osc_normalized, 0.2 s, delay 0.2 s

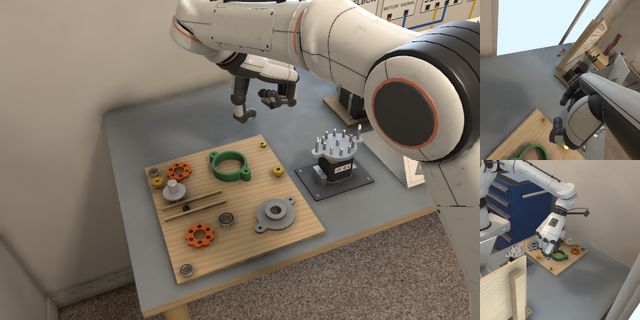R 717 -80 106, 1 -1 -100, 6 -100 1, 18, tips 24 38 154, 24 95 157, 9 62 105, -14 57 94, -30 55 85. Camera 107 315 635, 65 -35 -67, -53 -85 -7

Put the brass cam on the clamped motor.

[0.001, 0.001, -0.013, 0.000, 0.000, 0.000, 0.72, 0.000, 0.000, 0.000, 0.000, 0.000, 0.000, 0.000, 0.000, 0.000, 0.000, 0.000, 0.000, 0.000, 0.000, 0.000]
